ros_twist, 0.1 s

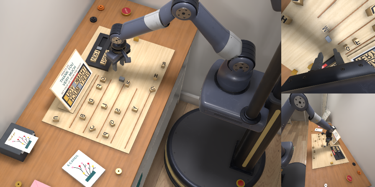R 576 108 85, 1 0 -100, 36 93 0, 36. Base. Camera 114 1168 1617, 17 -52 -84, -93 -37 4

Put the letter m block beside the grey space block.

twist: {linear: {x: -0.147, y: 0.094, z: -0.002}, angular: {x: -0.02, y: 0.01, z: 0.98}}
gripper: {position: 0.036}
cmd_vel: {linear: {x: 0.000, y: 0.000}, angular: {z: 0.00}}
